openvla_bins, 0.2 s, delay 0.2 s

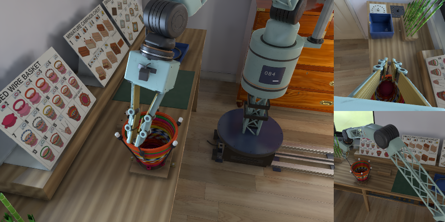R -90 74 757, -26 91 33, -90 -35 27, 13. Base. Camera 859, 0 -75 -66

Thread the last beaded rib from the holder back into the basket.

129 135 141 128 127 129 0 128 128 128
